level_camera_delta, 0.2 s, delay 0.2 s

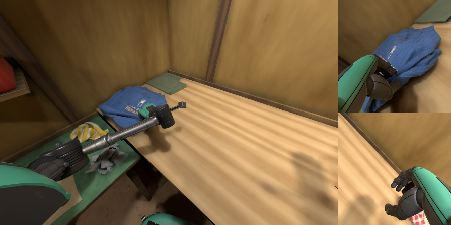R 517 289 167, 9 98 19, 40 -20 89, 38, tips 15 20 124, 21 73 125, 4 73 125, -13 74 122, -28 76 110. L -109 409 411, -20 94 28, 54 34 -77, 2, tips 17 -46 121, 20 -64 126, 3 -62 125, -12 -58 121, -27 -58 109. Base. Head 17 34. Camera 1282, -3 67 74, 100 4 0

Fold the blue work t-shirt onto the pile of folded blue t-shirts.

R500500500t500500500i500500500r500500500l500500500 L529504482500500500498t503478489i500523491m501509496r500504499l500500500 B500500500
